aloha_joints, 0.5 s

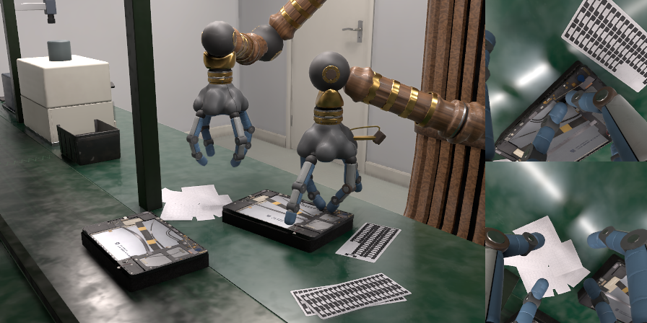R joints 66 46 -95 109 47 -100 -48, 581 -267 106, 0 0 -100, 0 100 0, 89, tips 0 -55 179, 54 0 179, 0 54 179, -54 0 179. L joints 35 12 -70 108 11 -112 -39, 508 29 51, 0 1 -100, -21 98 1, 5, tips 0 13 178, 127 0 171, -1 -12 177, -126 0 172. Torso joints 440. Camera 1280 827 478, -55 -79 -29, -82 57 -1
[0.619, 0.203, -1.223, 1.882, 0.196, -1.948, -0.688, 0.03, 0.000, 0.013, 0.178, 0.127, 0.000, 0.171, -0.001, -0.012, 0.177, -0.126, 0.000, 0.172, 1.146, 0.811, -1.652, 1.909, 0.823, -1.744, -0.843, 0.46, 0.000, -0.055, 0.179, 0.054, 0.000, 0.179, 0.000, 0.054, 0.179, -0.054, 0.000, 0.179, 0.440]

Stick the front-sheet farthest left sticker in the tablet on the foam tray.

[0.619, 0.203, -1.223, 1.882, 0.196, -1.948, -0.688, 0.10, 0.000, 0.019, 0.179, 0.146, 0.000, 0.157, 0.000, -0.019, 0.179, -0.145, 0.000, 0.158, 1.146, 0.811, -1.652, 1.909, 0.823, -1.744, -0.843, 0.46, 0.000, -0.055, 0.179, 0.055, 0.000, 0.179, 0.000, 0.055, 0.179, -0.055, 0.000, 0.179, 0.440]
